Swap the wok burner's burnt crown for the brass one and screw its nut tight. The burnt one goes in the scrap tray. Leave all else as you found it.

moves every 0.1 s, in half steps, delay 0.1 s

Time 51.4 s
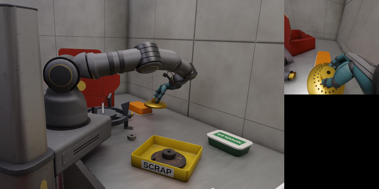C514 R524575517446583489480500598035t511513605i518560605m503561605e509518438

R511512352499446502500
R508520357499446502500
R505544383499450502500
R501566417499456502500
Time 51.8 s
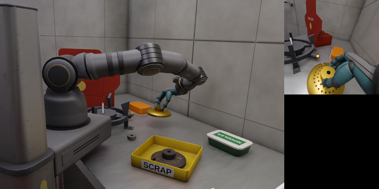C514 R526578494451583474454500589035t511513605i518560605m503561605e510519432

R499572454499468502500
R497564479499480502500
R498540492
hold
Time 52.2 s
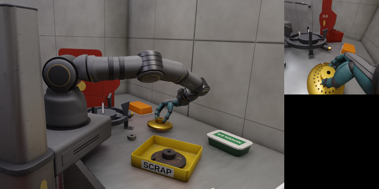C514 R526589489454583468442500582035t511513605i518560605m503561605e511526434

hold
hold
hold
hold
hold
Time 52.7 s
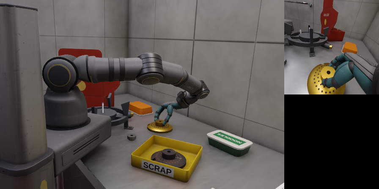C514 R526590488454583467442500581035t512513605i518560605m503561605e511526434

hold
R499496502
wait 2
R497500501t502512498i500492498m501496499
R497498501t499500500i500500501m500500501
Rt500499500i500501500m500501500
R500496500t500499500i500502500m500502500
R500494500t500499500i500502500m500502500
R500492500500502500500t500498500i500503500m500503500
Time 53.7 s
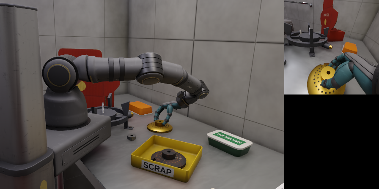C514 R526590488454583467442500581040t511510605i518563606m503563606e511526434

R500492500500508500500t501494500i500509500m500508500
R501494498500514500500i500510500m500509500e501494472
R501498498500526500500t501497500
R502500497500536500500i500503499
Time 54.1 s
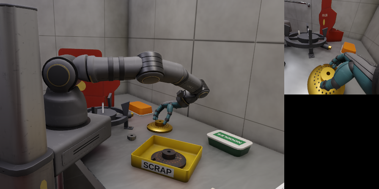C514 R526589488452583470447500585055t512505605i518573606m503572606e511525431

R502500497500544500500
R503500495500548500500
R503500495500548500500
R502500494500550500500t500501500
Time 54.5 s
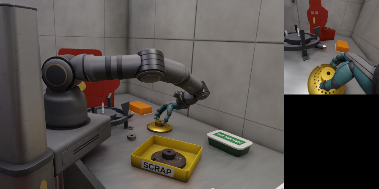C514 R526589488446583484471500596055t512505605i518573605m503573606e511522422

R501500496500550500500
R501500496500550500500
R501500496500550500500
R501500496500550500500
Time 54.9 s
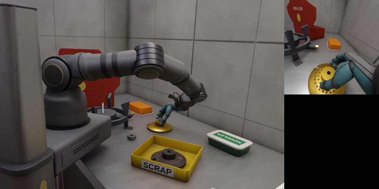C514 R526589488444583497494500600055t512505605i518573605m503573606e509517412

R501500496500550500500
R501500496500550500500
R501500496500550500500
R501500496500550500500
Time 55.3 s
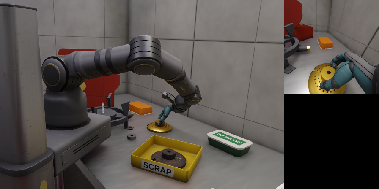C514 R527589488445583511521500598055t512505605i518573605m503573606e506513405

R499500494500550500500
R499500494500550500500
R498500496500548500500
R499500497500544500500
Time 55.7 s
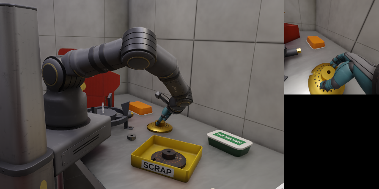C514 R527589487450583526546500589055t512505605i518573605m503573606e502508399

R499500497500538500500
R499502497500530500500
R500504500
R500508500
